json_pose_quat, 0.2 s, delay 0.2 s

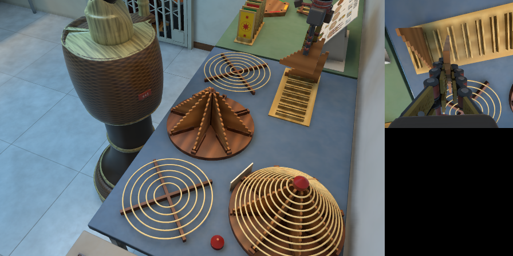R 549 554 196, 0 1 -100, 24 -97 -1, 5. Base. Camera 987 -455 825, -50 46 -73, 67 74 0
{"arm": {"position": [0.549, 0.554, 0.196], "rotation": [0.003, -0.993, -0.121, -0.003], "gripper": 0.005}, "base": [0.000, 0.000, 0.000]}

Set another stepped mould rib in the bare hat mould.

{"arm": {"position": [0.504, 0.466, 0.203], "rotation": [0.000, -0.997, 0.083, 0.000], "gripper": 0.000}}
